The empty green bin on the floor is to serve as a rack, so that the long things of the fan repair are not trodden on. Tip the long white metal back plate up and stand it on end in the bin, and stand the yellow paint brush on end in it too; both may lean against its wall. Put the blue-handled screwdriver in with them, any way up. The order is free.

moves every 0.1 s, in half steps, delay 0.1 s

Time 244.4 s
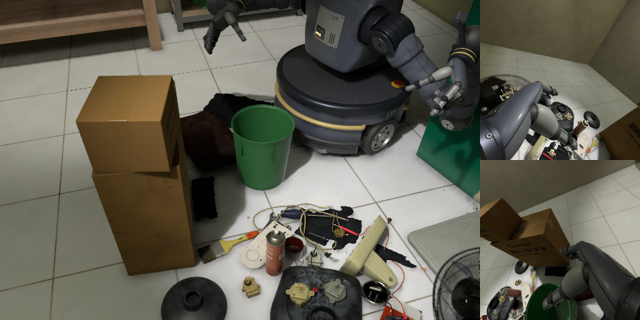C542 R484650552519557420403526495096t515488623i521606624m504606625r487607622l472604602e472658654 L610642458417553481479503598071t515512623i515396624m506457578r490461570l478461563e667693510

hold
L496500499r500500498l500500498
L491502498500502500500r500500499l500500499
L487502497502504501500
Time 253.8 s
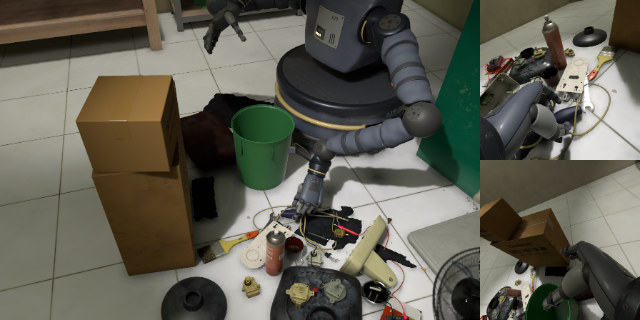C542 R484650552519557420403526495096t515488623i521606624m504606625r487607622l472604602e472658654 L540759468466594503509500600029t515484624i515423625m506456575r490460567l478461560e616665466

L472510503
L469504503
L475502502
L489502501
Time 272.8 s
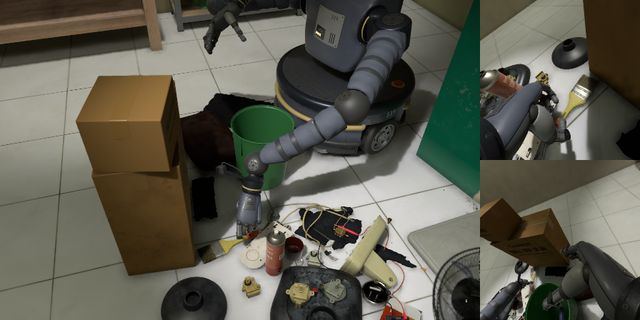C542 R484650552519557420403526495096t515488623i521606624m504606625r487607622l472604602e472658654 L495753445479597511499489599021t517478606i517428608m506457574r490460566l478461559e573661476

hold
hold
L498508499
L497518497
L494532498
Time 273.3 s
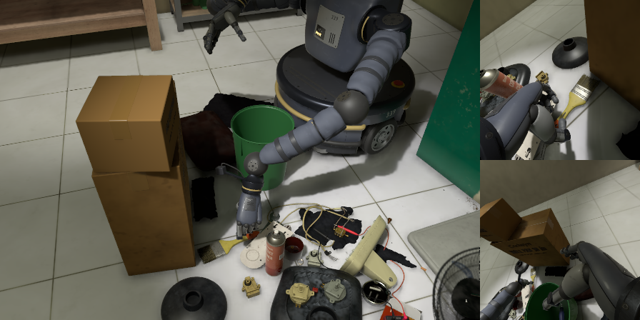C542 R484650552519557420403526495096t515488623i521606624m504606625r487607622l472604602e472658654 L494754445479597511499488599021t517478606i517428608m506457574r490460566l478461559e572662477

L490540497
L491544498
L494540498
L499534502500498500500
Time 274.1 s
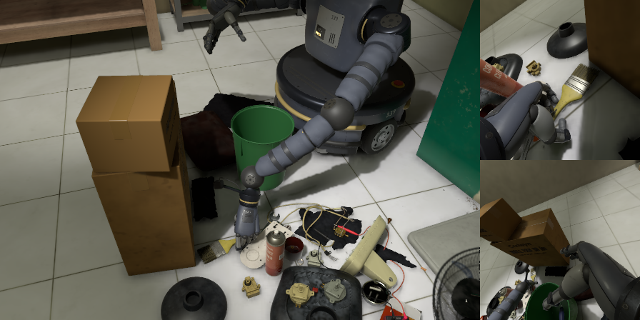C542 R484650552519557420403526495096t515488623i521606624m504606625r487607622l472604602e472658654 L494767446477597509491488599021t517478606i517428608m506457574r490460566l478461559e567672485

L518502528501474498500e497490497
L518500525500478500500e501494496
L518502522500484500500e504496495
L514502514501490498500
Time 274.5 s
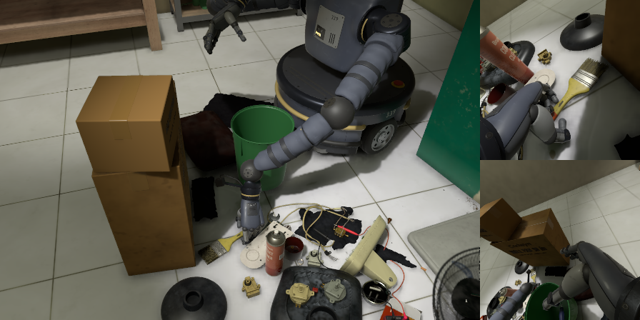C542 R484650552519557420403526495096t515488623i521606624m504606625r487607622l472604602e472658654 L498768452476597505472488595021t517478606i517428608m506457574r490460566l478461559e567671484

L511502509
hold
L503502500500500500500
Li500499500
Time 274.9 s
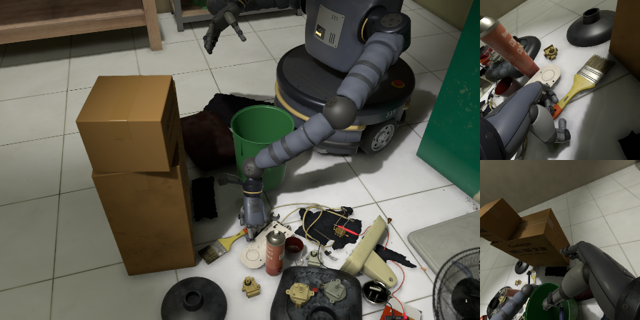C542 R484650552519557420403526495096t515488623i521606624m504606625r487607622l472604602e472658654 L499768453476597505470488595021t517478606i517429607m506457574r490460566l478461559e567670483

hold
Lt500496500i500503501
Lt500495500i500504501
Lt501496500
Lt501497500i501505500
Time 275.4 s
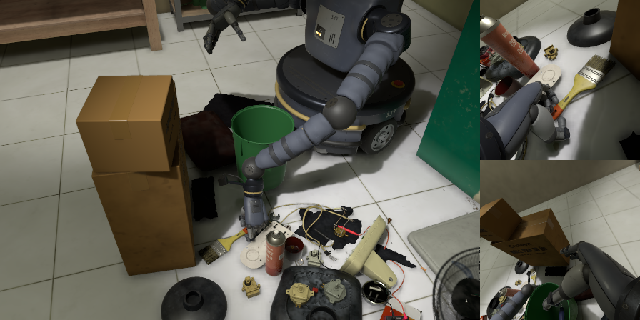C542 R484650552519557420403526495096t515488623i521606624m504606625r487607622l472604602e472658654 L499768453476597505470488595015t517474606i517432608m506457574r490460566l478461559e568670483

Li501505500
Lt500498500i500505500
Lt500498500i500505500
Lt500501500i500501500
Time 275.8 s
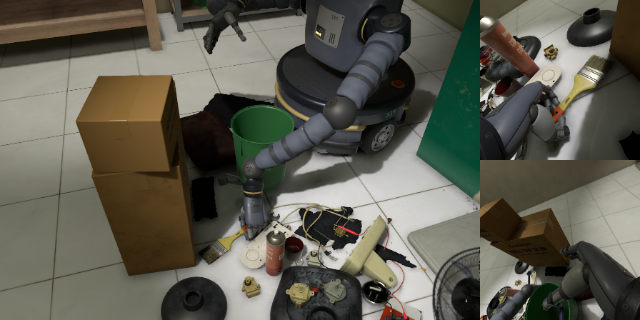C542 R484650552519557420403526495096t515488623i521606624m504606625r487607622l472604602e472658654 L499768453476597505470488595011t517472607i518436608m506457574r490460566l478461559e568670483

Lt500499499i500502499m500500499r500500499l501500499
Lt500496498i501503498m500500497r500500497l501500497
Lt500496498
Lt500496499i501505499m500500497r500500497l501500497
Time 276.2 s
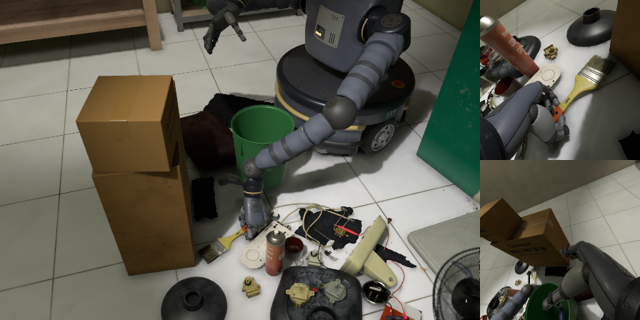C542 R484650552519557420403526495096t515488623i521606624m504606625r487607622l472604602e472658654 L499768453476597505470488595009t517471606i518437607m506457571r490460564l479461557e568671483

L500500500m500500497r500500497l501499497
Lt500496499m500500497r500500497
Li501506498m500500497r500500497l500500498
Lm500500497r500500497l500500498
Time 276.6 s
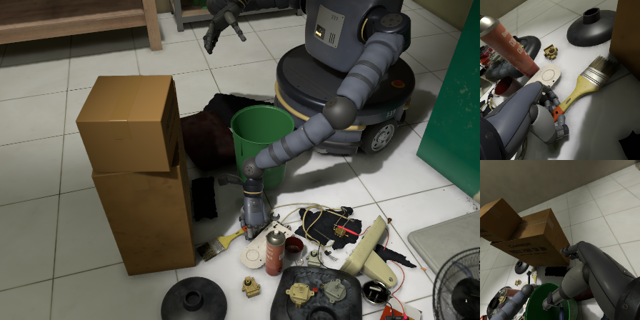C542 R484650552519557420403526495096t515488623i521606624m504606625r487607622l472604602e472658654 L499768453476597505470488595008t517470607i518438608m506457568r490460560l479460554e568670483

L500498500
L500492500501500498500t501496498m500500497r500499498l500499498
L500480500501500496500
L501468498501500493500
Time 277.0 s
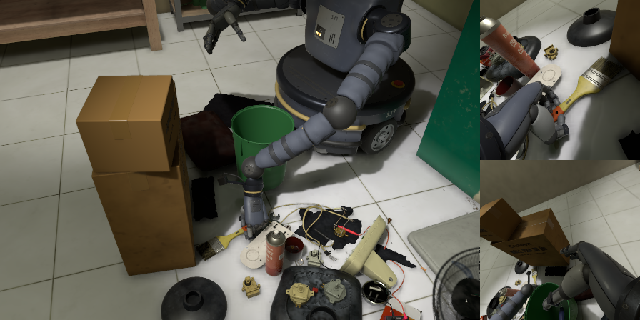C542 R484650552519557420403526495096t515488623i521606624m504606625r487607622l472604602e472658654 L500765453478598505470488595008t518470607i518438608m506457564r491460557l479460552e568669483

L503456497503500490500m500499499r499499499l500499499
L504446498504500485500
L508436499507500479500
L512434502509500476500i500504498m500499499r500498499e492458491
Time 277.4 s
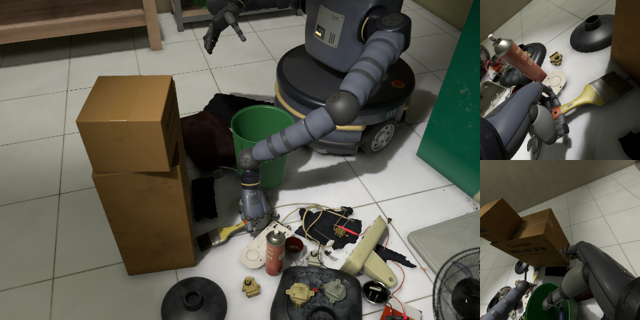C542 R484650552519557420403526495096t515488623i521606624m504606625r487607622l472604602e472658654 L501754453489599508469488594007t518469606i518439608m506456563r490459557l478459551e568663480

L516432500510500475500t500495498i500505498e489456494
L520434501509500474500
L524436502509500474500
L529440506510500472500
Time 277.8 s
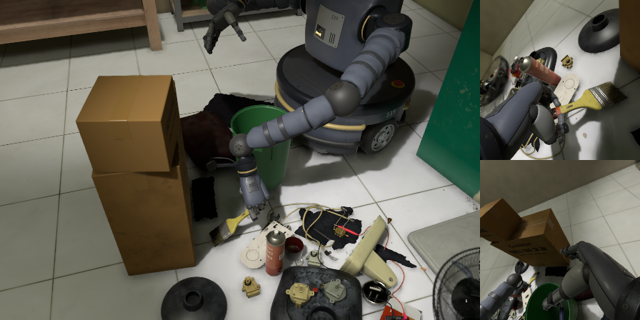C542 R484650552519557420403526495096t515488623i521606624m504606625r487607622l472604602e472658654 L507738454510598516466488593007t518469606i518439608m506455563r490457556l478459551e566654478

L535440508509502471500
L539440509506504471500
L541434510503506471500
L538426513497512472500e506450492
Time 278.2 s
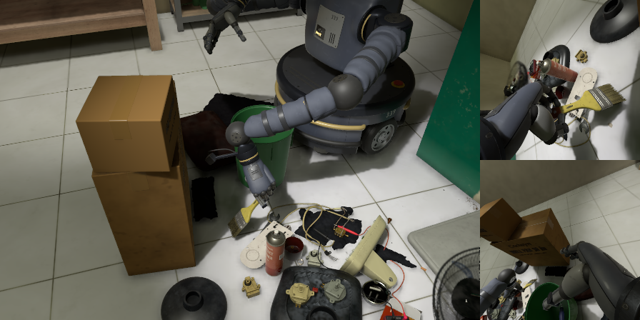C542 R484650552519557420403526495096t515488623i521606624m504606625r487607622l472604602e472658654 L515726456529594519467491594007t518469606i518439608m506455563r490457556l478459551e567647477

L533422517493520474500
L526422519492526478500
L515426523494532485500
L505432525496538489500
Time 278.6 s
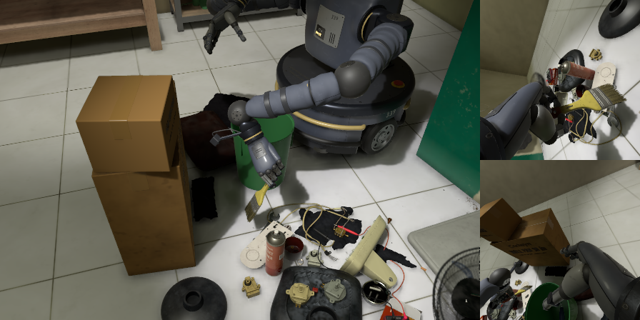C542 R484650552519557420403526495096t515488623i521606624m504606625r487607622l472604602e472658654 L522707461547588504489501599007t518469606i518439608m506455563r490457556l478459551e570635475

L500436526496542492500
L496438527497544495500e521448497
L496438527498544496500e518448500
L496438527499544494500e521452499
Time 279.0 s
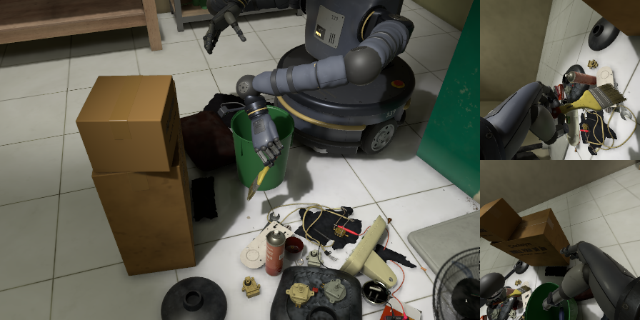C542 R484650552519557420403526495096t515488623i521606624m504606625r487607622l472604602e472658654 L521695465549586488518503598007t518469606i518439608m506455563r490457556l478459551e574625474

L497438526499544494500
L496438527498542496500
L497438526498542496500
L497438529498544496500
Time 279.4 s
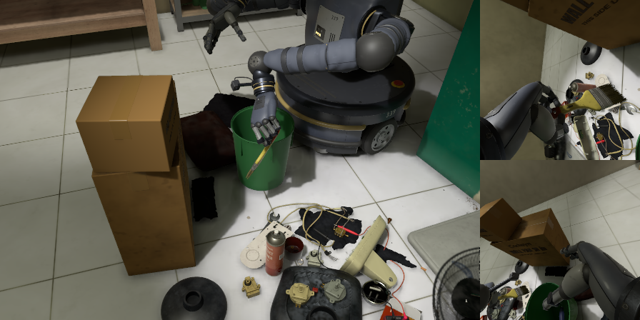C542 R484650552519557420403526495096t515488623i521606624m504606625r487607622l472604602e472658654 L520681470546584471549503587007t518469606i518439608m506455563r490457556l478459551e580616473

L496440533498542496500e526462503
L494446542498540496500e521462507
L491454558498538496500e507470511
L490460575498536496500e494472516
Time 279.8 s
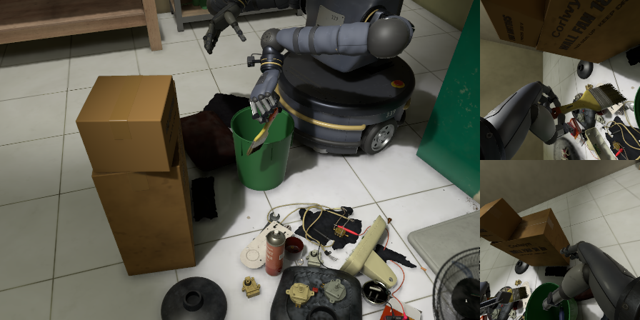C542 R484650552519557420403526495096t515488623i521606624m504606625r487607622l472604602e472658654 L519669479537582456574503567007t518469606i518439608m506455563r490457556l478459551e585608475

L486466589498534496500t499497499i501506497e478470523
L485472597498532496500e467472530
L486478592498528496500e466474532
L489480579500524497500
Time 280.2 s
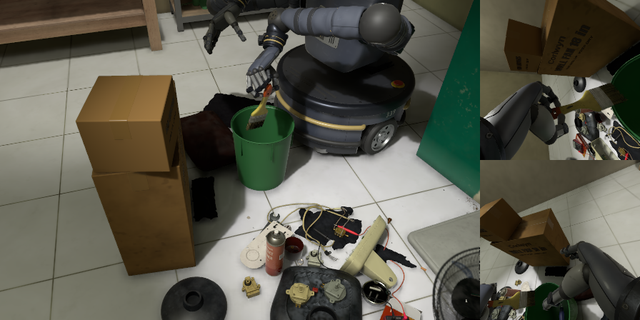C542 R484650552519557420403526495096t515488623i521606624m504606625r487607622l472604602e472658654 L515663499527580446588501547007t517469607i518439608m506455563r490457556l478459551e579602481

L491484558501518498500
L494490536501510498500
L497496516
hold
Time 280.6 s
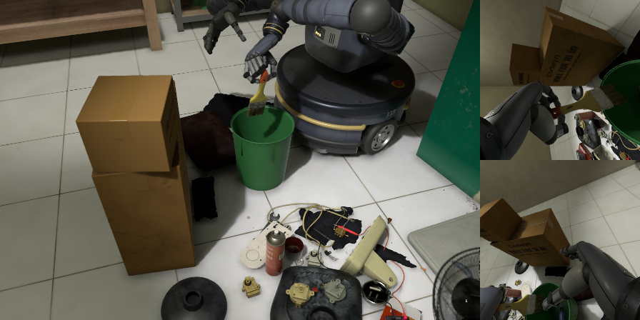C542 R484650552519557420403526495096t515488623i521606624m504606625r487607622l472604602e472658654 L514660508523580444592500539007t517469607i518439608m506455563r490457556l478459551e575600484

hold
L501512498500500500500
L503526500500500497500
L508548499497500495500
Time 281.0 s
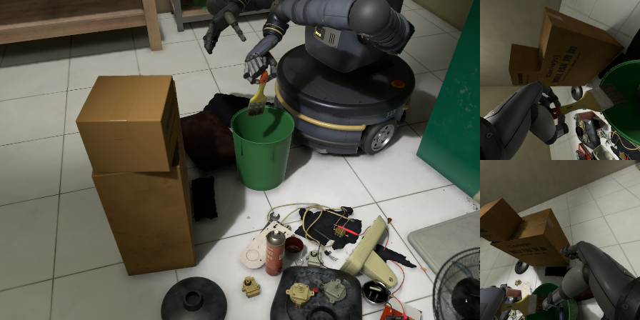C542 R484650552519557420403526495096t515488623i521606624m504606625r487607622l472604602e472658654 L514664508524579444592499539007t517469607i518439608m506455562r490457556l478459551e574601484

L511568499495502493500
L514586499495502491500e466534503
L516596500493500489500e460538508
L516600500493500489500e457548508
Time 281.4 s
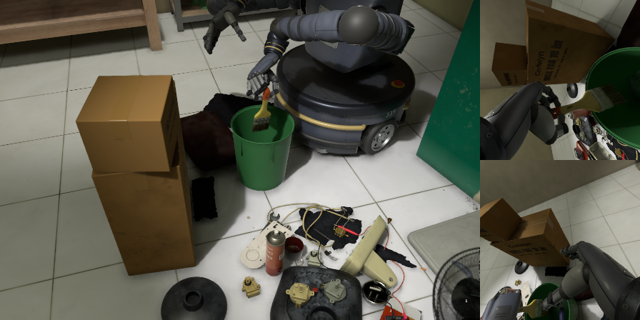C542 R484650552519557420403526495096t515488623i521606624m504606625r487607622l472604602e472658654 L518684508530574440592494538007t517469607i518439608m506455562r490457556l478459551e567608485

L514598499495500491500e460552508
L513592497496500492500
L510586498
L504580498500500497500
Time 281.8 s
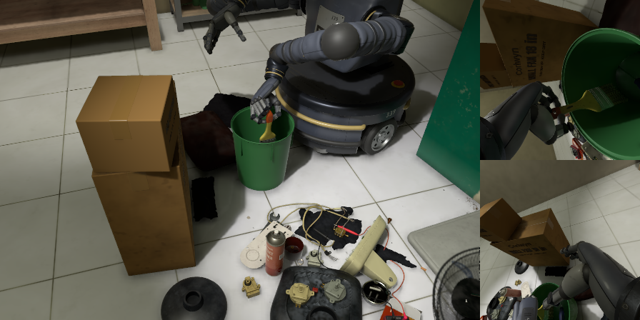C542 R484650552519557420403526495096t515488623i521606624m504606625r487607622l472604602e472658654 L520701507533571438592490539007t517469607i518439608m506455563r490457556l478459551e559621486

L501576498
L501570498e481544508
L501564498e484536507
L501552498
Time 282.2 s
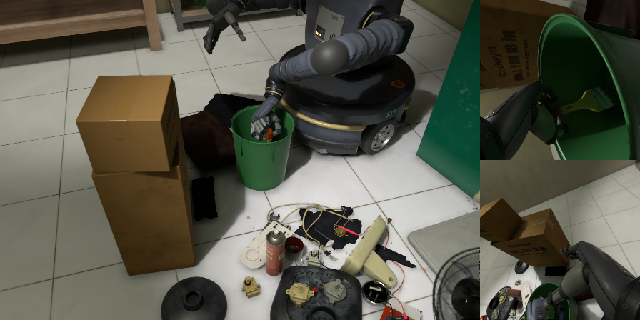C542 R484650552519557420403526495096t515488623i521606624m504606625r487607622l472604602e472658654 L521717507534571438592490539007t517469607i518439608m506455563r490457556l478459551e555631488

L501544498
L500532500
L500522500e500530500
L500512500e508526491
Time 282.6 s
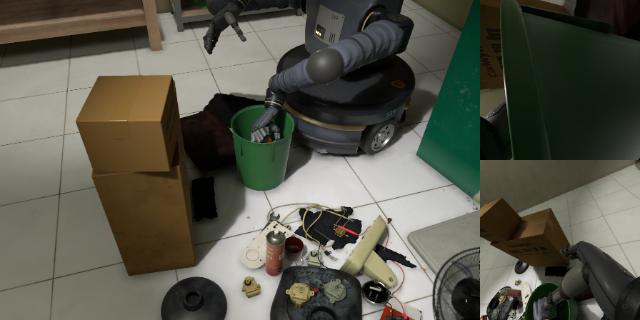C542 R484650552519557420403526495096t515488623i521606624m504606625r487607622l472604602e472658654 L521725506534571438592490539007t517469607i518439608m506455563r490457556l478459551e554637488

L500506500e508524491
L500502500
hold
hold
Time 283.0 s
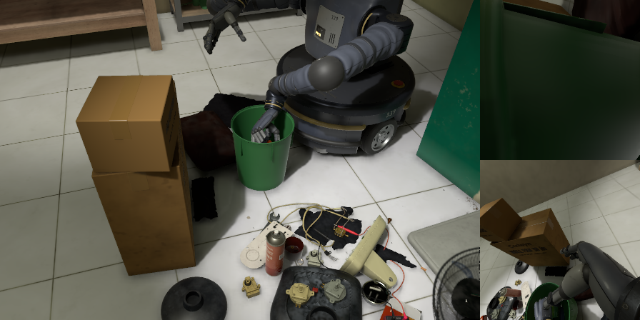C542 R484650552519557420403526495096t515488623i521606624m504606625r487607622l472604602e472658654 L521726506534571438592490539007t517469607i518439608m506455563r490457556l478459551e555640487

Lt500498499i500503498
Lt501500500i500501500
Lt500502500i500498500
Lt500503500i500497500
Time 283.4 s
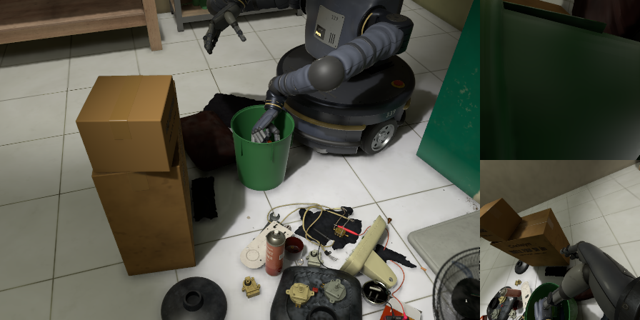C542 R484650552519557420403526495096t515488623i521606624m504606625r487607622l472604602e472658654 L521726506534571438592490538008t518469607i518438608m506455563r490457556l478459551e555640487

Lt499505501i499496500
Lt499508501i499491500m500501504r500501502l500501502
Lm500501506r500502506l500502505
Lt499503499m500500506r500501505l500501504
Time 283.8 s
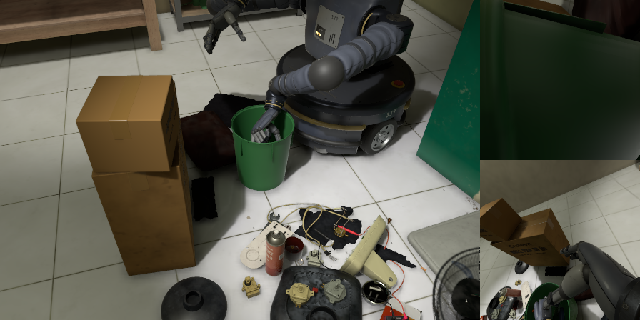C542 R484650552519557420403526495096t515488623i521606624m504606625r487607622l472604602e472658654 L521726506534571438592490538019t517477608i517430608m506456566r490458558l478460553e555640487

Li500498499m500500506
Lt500500499m500500505r500500502l500500502
Lm500501504r500500502
Lr500500502
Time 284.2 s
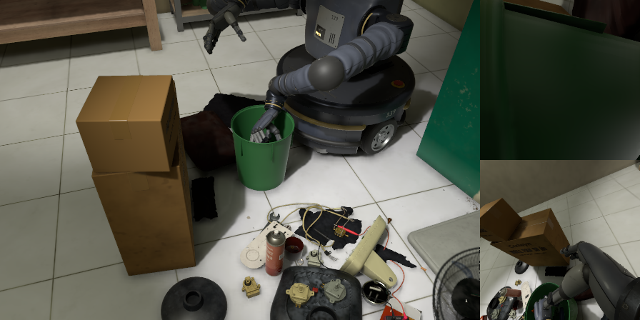C542 R484650552519557420403526495096t515488623i521606624m504606625r487607622l472604602e472658654 L521726506534571438592490538021t517478607i517428607m506457573r490459563l478460557e555640487

Lr500500502l501500502
Lm500500501r500500502
hold
L499498502r500501501l500500501
L499494502r500501501
L499486504
L496478507l500501501
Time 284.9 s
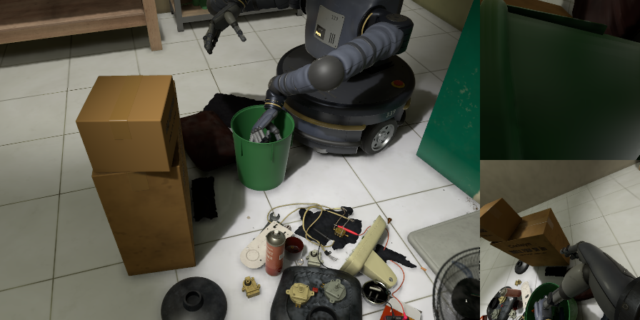C542 R484650552519557420403526495096t515488623i521606624m504606625r487607622l472604602e472658654 L521725507534571438592490539021t517478607i517428607m506457574r490460566l478460559e555640487

L495470509
L494460511
L494446511
L494434513e502456504
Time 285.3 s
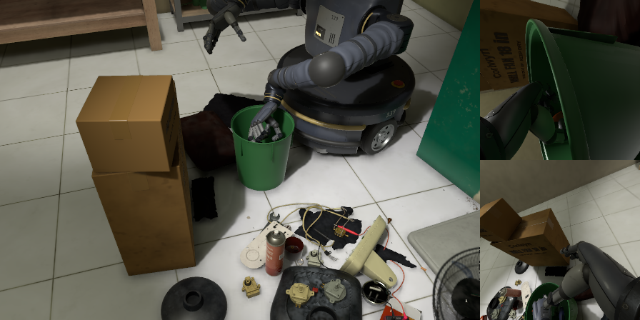C542 R484650552519557420403526495096t515488623i521606624m504606625r487607622l472604602e472658654 L519716509534571438592490538021t517478607i517428607m506457574r490460566l478461560e555635487

L495428512e503450505
L495430509
L498442506498500499500
L499460504
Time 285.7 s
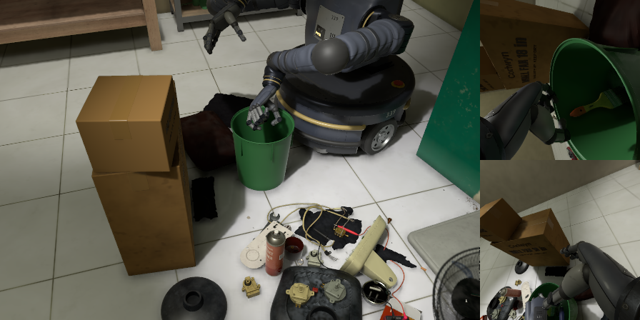C542 R484650552519557420403526495096t515488623i521606624m504606625r487607622l472604602e472658654 L518702511534571438592490538021t517478607i517428607m506457574r490460566l478461560e557625487

L499476502
hold
hold
L500500500
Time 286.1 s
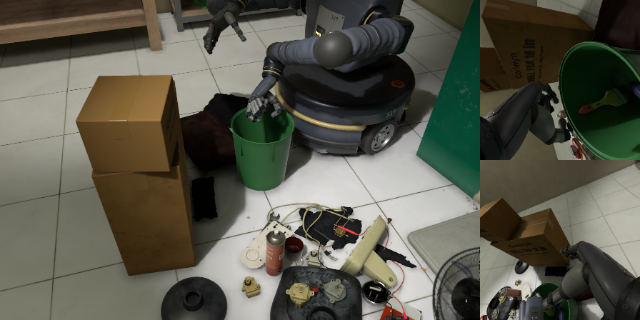C542 R484650552519557420403526495096t515488623i521606624m504606625r487607622l472604602e472658654 L518698512534570438592490538021t517478607i517428607m506457574r490460566l478461560e557623487

hold
Lt500500501i499499502
Lt501505508i498492510
Lt502517516i498480517
Lt500527515i499474513
Lt500527507i501480505
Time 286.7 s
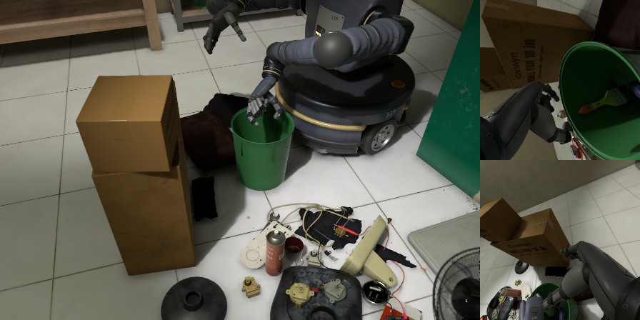C542 R484650552519557420403526495096t515488623i521606624m504606625r487607622l472604602e472658654 L518698512534570438592490538055t518500624i514403625m506457574r490460566l478461560e557623487

Lt498516501
Lt498507499i501494499
Lt498503499
hold
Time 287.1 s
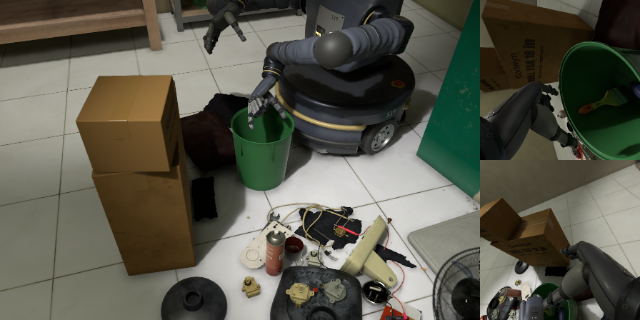C542 R484650552519557420403526495096t515488623i521606624m504606625r487607622l472604602e472658654 L518698512534570438592490538070t516511623i516395624m506457574r490460566l478461560e557623487

hold
hold
hold
L497500497502496501500t500494502i500506502
L492498494503492505500
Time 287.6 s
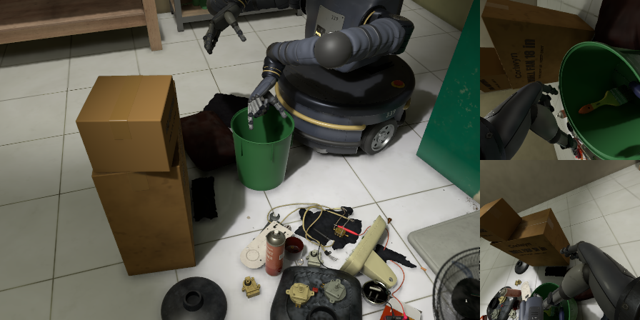C542 R484650552519557420403526495096t515488623i521606624m504606625r487607622l472604602e472658654 L518698511534571438591490539070t515511623i516395624m506457574r490460566l478461560e557624487

L487498487506486508500i499505501
L483496483508478509500
L478496477510470513500
L473496470513464516500
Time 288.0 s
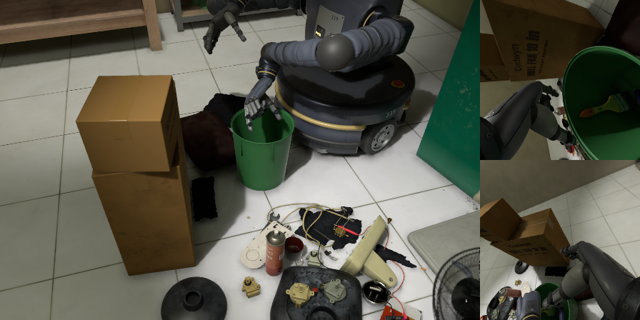C542 R484650552519557420403526495096t515488623i521606624m504606625r487607622l472604602e472658654 L514697507539578451583494556063t515506625i515401625m506457574r490460566l478461560e559625485

L474494466512462517500e510504490
L475494464512460517500
L475494461510460519500
L477494458509460518500
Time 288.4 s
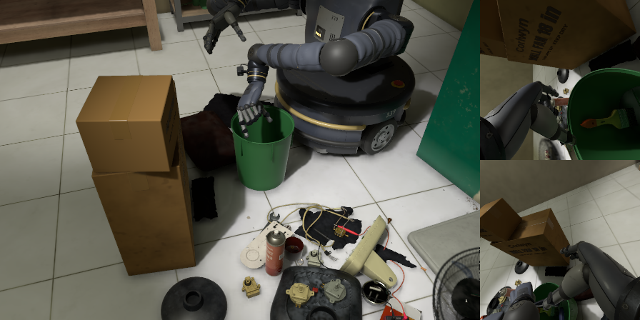C542 R484650552519557420403526495096t515488623i521606624m504606625r487607622l472604602e472659654 L508697500539587470562498578063t515506625i515400625m506457574r490460566l478461560e561627482

L482494456507460516500
L483496455506460518500
L485498452506460518500
L488500449506460518500
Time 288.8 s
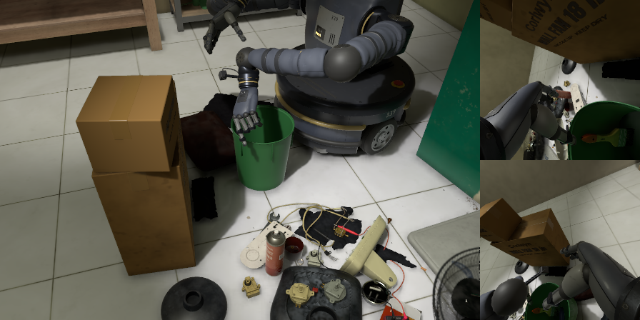C542 R484650552519557420403526495096t515488623i521606624m504606625r487607622l472604602e472658654 L505696491535592485539500592063t515506625i515400625m506457574r490460566l478461560e564630480

L492506447503458518500e510508490
L495516444502458517500
L497528443502460517500
L501538442499460517500
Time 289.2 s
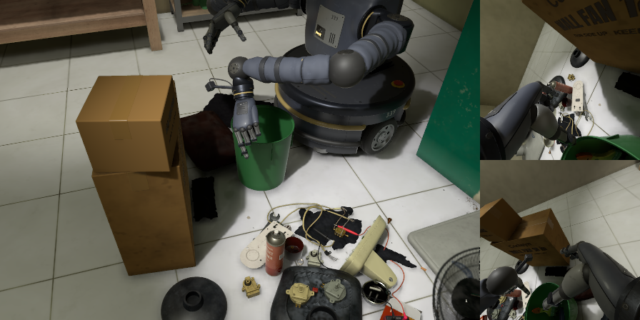C542 R484650552519557420403526495096t515488623i521606624m504606625r487607622l472604602e472658654 L503700480525597497508501600063t515506625i515400625m506457574r490460566l478461560e566634478

L504540439499458517500
L507544438497458516500
L512546438494458516500
L517546436494458516500e511524493
